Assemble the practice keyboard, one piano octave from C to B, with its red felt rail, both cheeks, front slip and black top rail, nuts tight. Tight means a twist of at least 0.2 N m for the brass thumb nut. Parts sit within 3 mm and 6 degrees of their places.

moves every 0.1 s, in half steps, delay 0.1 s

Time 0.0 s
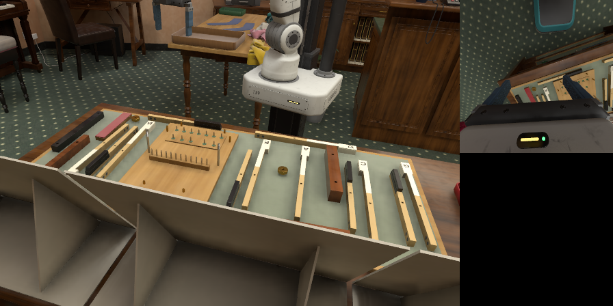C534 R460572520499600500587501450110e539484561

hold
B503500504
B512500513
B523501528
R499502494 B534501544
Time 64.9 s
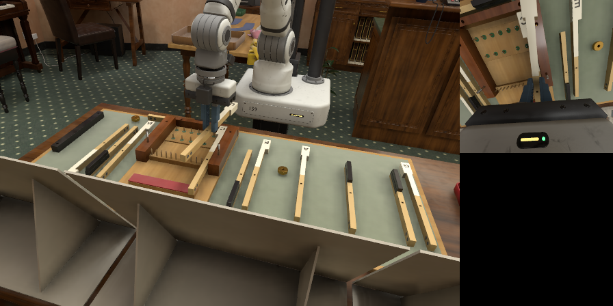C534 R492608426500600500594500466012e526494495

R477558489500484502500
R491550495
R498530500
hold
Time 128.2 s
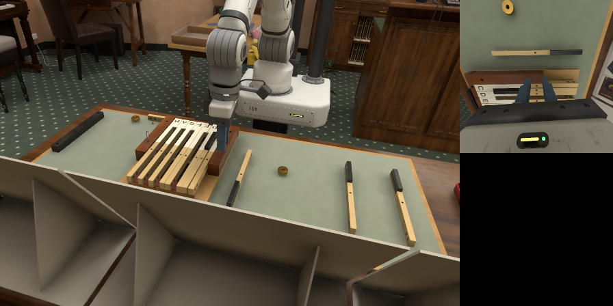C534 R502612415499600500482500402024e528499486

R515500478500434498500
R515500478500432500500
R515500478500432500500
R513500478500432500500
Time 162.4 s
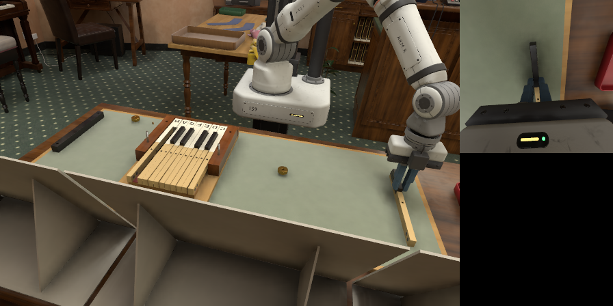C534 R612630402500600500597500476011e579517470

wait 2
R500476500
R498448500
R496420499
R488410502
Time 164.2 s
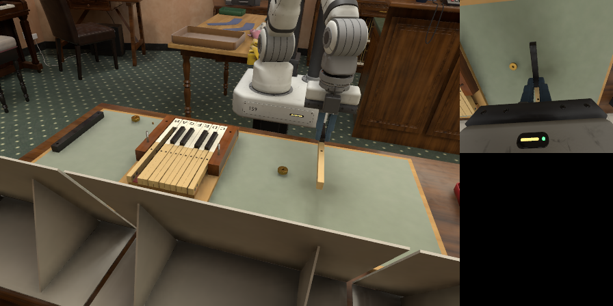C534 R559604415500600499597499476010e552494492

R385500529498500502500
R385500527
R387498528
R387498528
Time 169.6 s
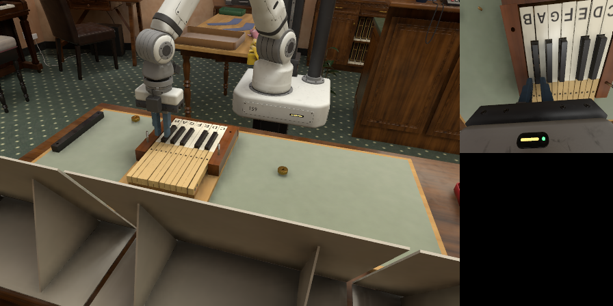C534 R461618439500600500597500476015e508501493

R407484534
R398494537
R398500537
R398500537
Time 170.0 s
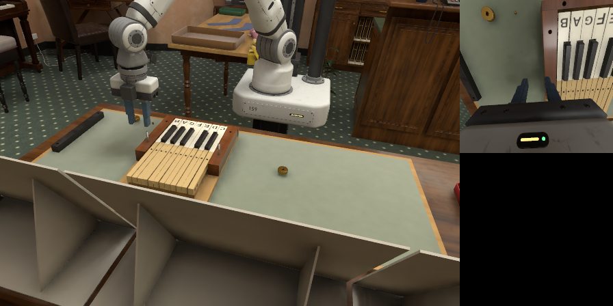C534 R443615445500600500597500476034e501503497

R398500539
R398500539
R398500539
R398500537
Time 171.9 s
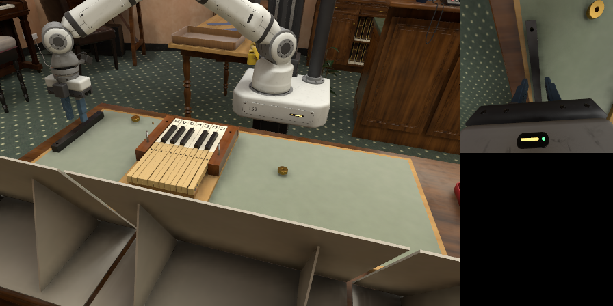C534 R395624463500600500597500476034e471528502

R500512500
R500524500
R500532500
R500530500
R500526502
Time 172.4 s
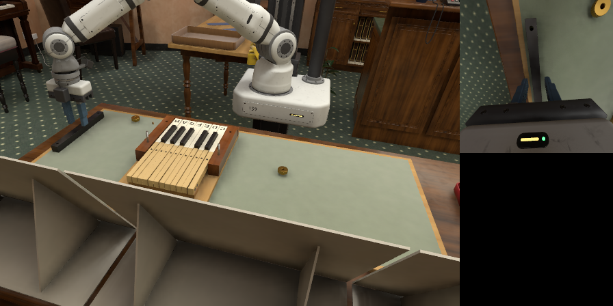C534 R395628463500600500597500476034e470529501

R500520502
R500512500
hold
hold
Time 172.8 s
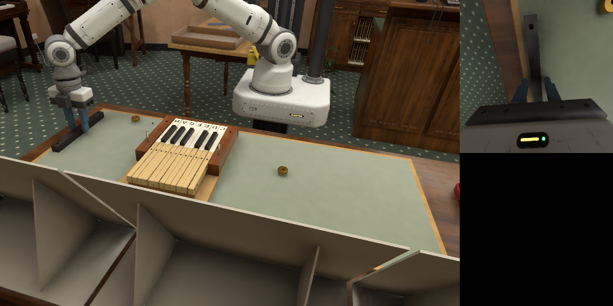C534 R395632463500600500597499476034e469531501

R500498500500500500466
hold
hold
hold
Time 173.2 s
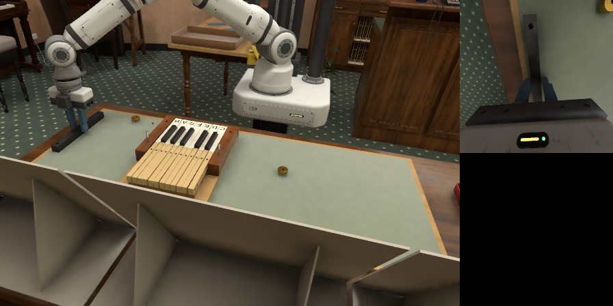C534 R395632463500600500597500476021e469531501

hold
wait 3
R500476500
R500450500
R502420500
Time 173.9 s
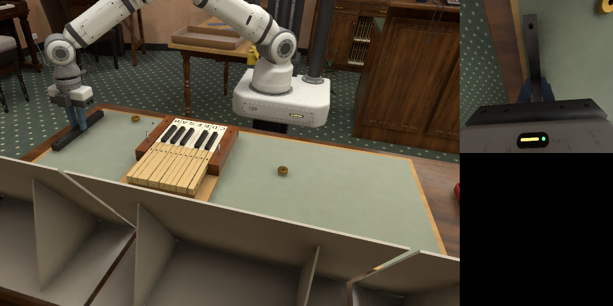C534 R395630463500600500597500476019e469531501

R508410499500496500500
R521406491500488500500
R543414481500476500500
R571434469500462500500
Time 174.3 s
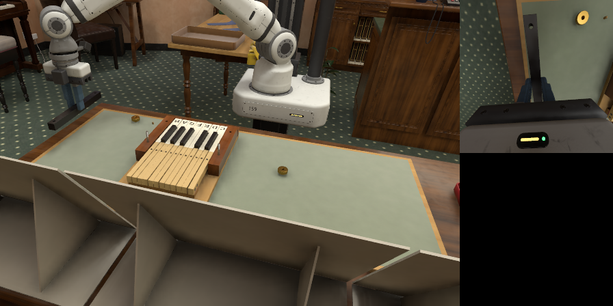C534 R397612462500600499598500481019e474523503

R590458461500450500500
R603480455502444500500
R607494454500442498500
R611498454500440498500
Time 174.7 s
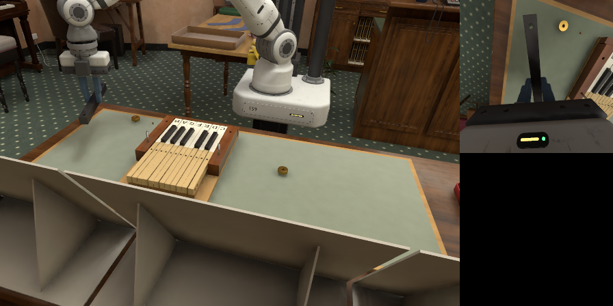C534 R416605454499600500599500516019e486511501

R611500454500440498500
R609498454500440500500
R609500454500440500500
R609498454500440500500
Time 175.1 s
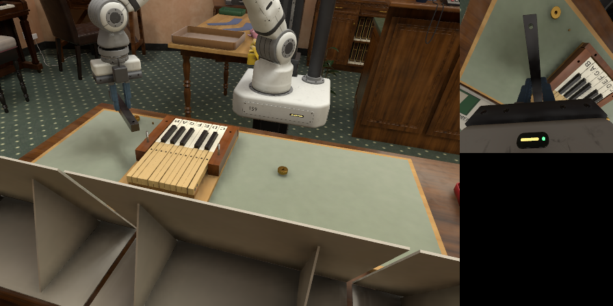C534 R438605445500600501584500555019e499504499

R609500454500440498500
R609498454500440498500
R607500454498440498500
R605502455498442500500
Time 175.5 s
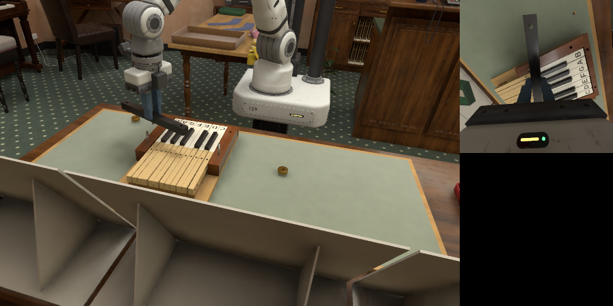C534 R460605435500600501553499584019e510499497

R596512460500446498500
R564526472500464498500
R530536488500484498500
R506528499
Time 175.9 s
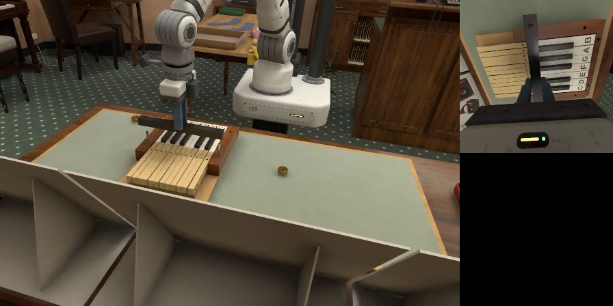C534 R476608428500600501525499597019e518497494

hold
hold
hold
hold
hold
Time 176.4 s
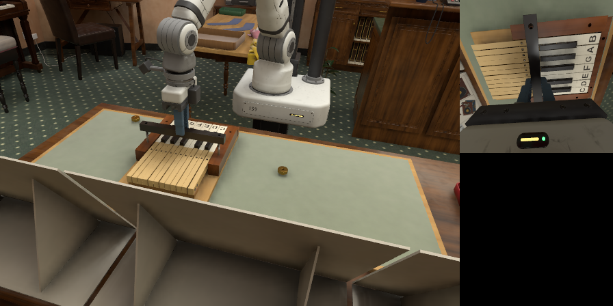C534 R477611428500600501524499597019e517498493

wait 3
R500500500
R500504498500500502500
R500506498
R500510500500500500500
R500510500501500496500
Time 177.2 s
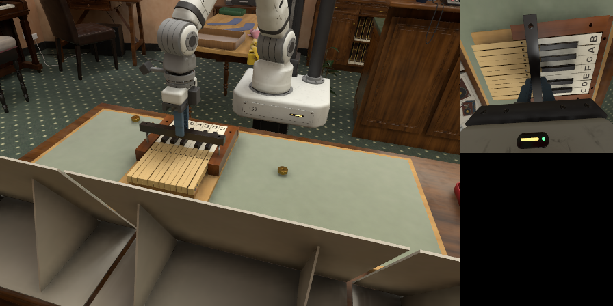C534 R476611428499600501524500597019e517499492

R498510500503500494500
R498510500
R498510500502500498500
R500510500502500498500
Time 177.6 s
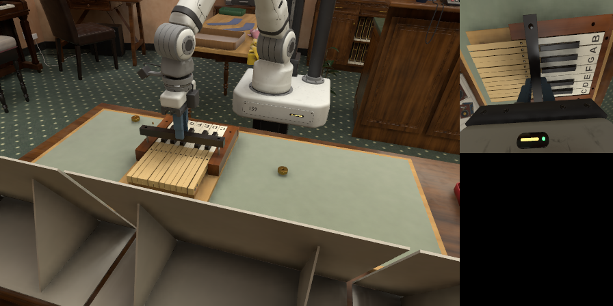C534 R476614428502600502524497597019e516500491

R500510500
R500512500
R500510500
R500510500498500502500
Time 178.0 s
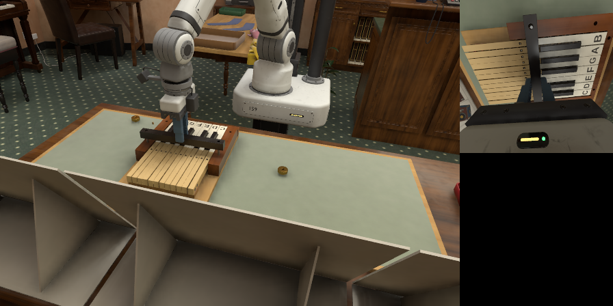C534 R476616428503600503524496597019e515501489

R500510500497500504500
R500510500495500505500
R502510500
R502510500497500504500
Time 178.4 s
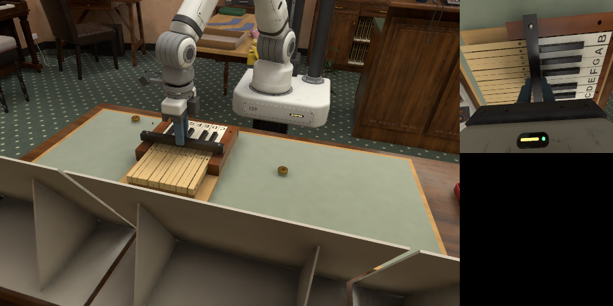C534 R476618428501600502524498597019e515501489

R500512500
R500508500
hold
hold
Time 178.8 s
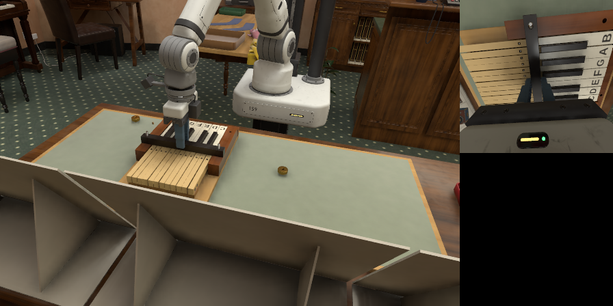C534 R476620428499600500524500597019e515502489

R500502500500500500514
R500502500500500500506
hold
hold
hold
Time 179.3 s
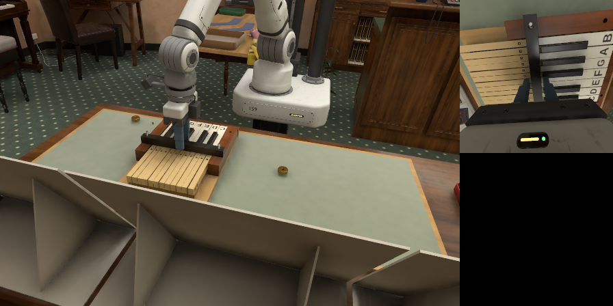C534 R476620428499600500524500597028e515502488

hold
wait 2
R504476501500498500500
R514454500500496500515
R549452496500488500500
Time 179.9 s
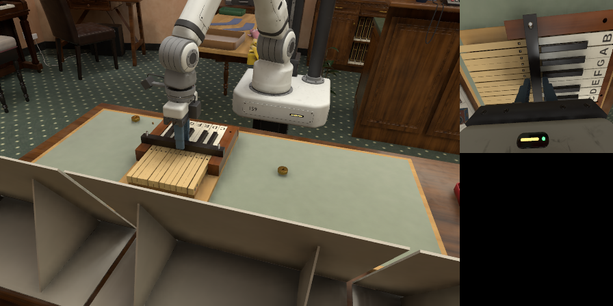C534 R477619428500600501524500597025e515501489

R588470491500478500500
R613486487500472500500
R619494487500470500500
R618500489500470498500
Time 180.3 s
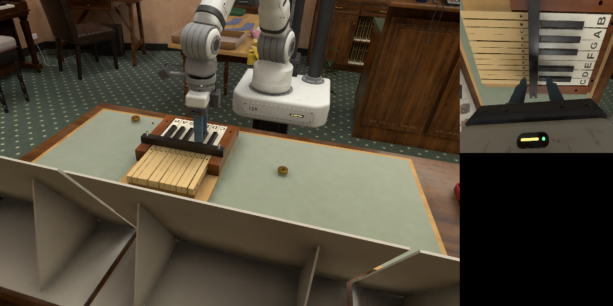C534 R491612426499600500511500599040e524496493

R619500487500470498500
R619500487500470498500
R620500490500468498500
R618502489500470498500
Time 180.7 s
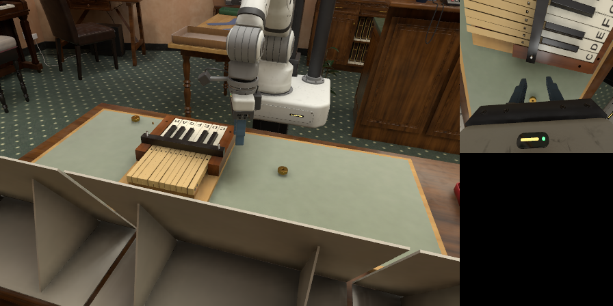C534 R515612424499600500490500600040e534494493

R612508489500472498500
R592528490500476498500
R566550493498482498500
R537558495
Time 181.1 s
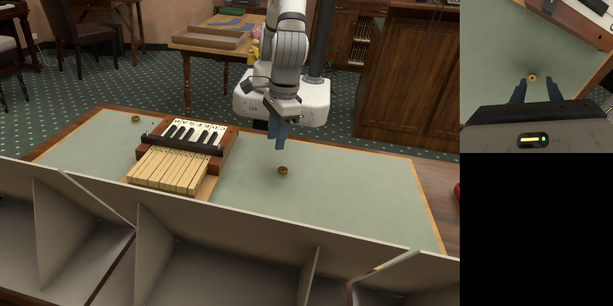C534 R538614422499600500471499596040e543494492

R514548498500496500500
R504528501
hold
hold
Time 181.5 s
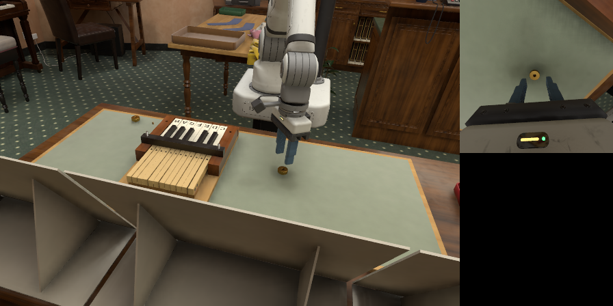C534 R542624421499600501466499594040e545498485

hold
hold
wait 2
R500514498
R503530494
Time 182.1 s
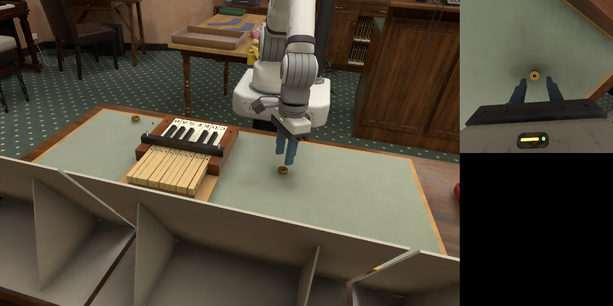C534 R542624421500600500466500594040e545498485

R503538494
R503536496
R500530500
R500524500
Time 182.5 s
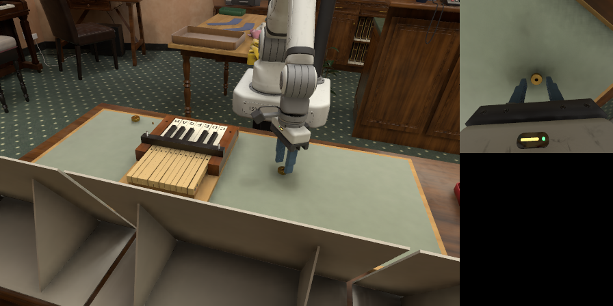C534 R543630420500600501466499594040e545501481

R500514500
hold
hold
R500498500500500500460
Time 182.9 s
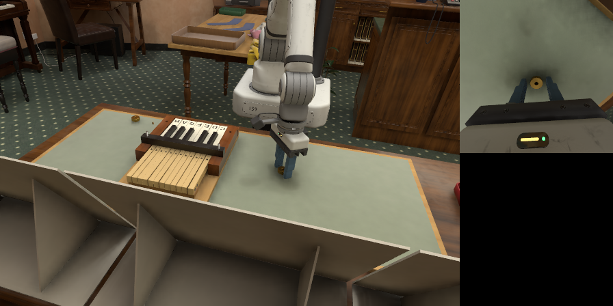C534 R543634420500600500466499594040e545502478

hold
hold
hold
hold
hold
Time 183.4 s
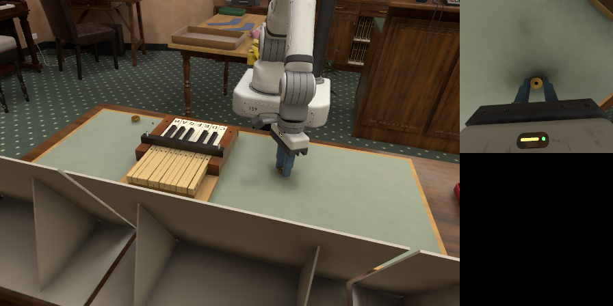C534 R543634420500600501466499594026e545502479

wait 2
R500476500
R498448500
R496420499
R492408501500498500500
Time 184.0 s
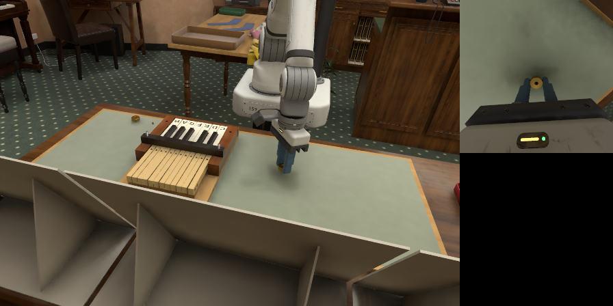C534 R543631420500600500466499594025e545500481

R474406501500492500500
R451412504500486500500
R421436504500478500500
R399462505500472500500
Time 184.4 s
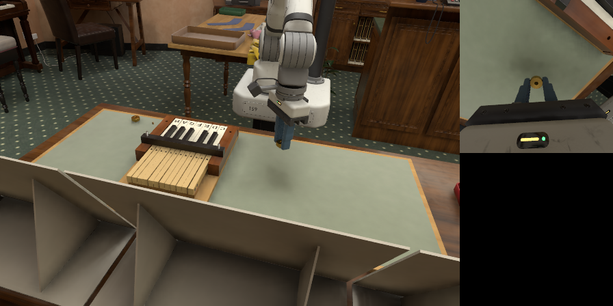C534 R538611421500600500462500592025e543493493

R384484505500468500500
R380496506500468500500
R382504507500468502500
R391512504500470502500
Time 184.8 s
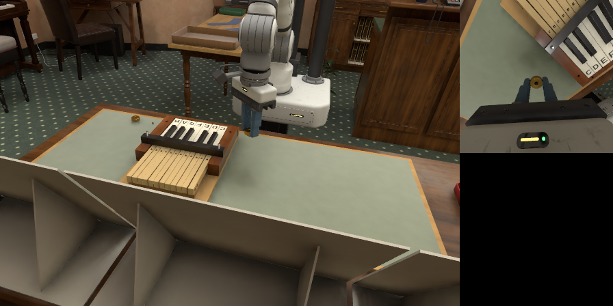C534 R519606421500600500446500584025e535493495

R427526502500478502500
R466536501
R494528501
R500512500
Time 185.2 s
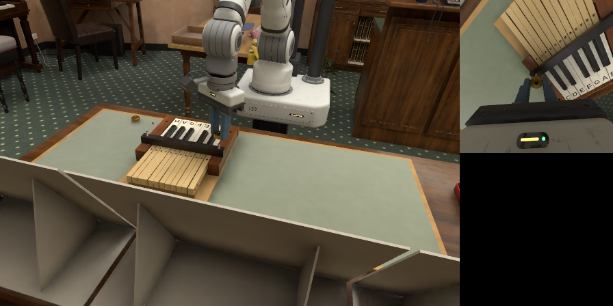C534 R500610422500600500432500573025e528496492

hold
hold
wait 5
R500500500
R500504500
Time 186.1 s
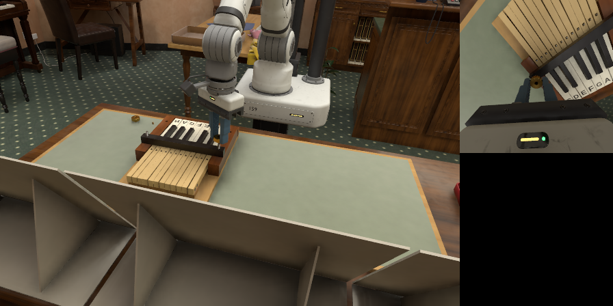C534 R500612422499600500432500573025e528496491

R502506500
R502510500
R500510500
R500510500
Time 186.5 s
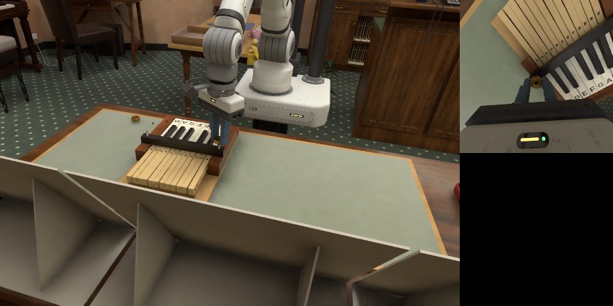C534 R500614422499600500432500573025e527497490

R500508500
R500510500
hold
R500504500
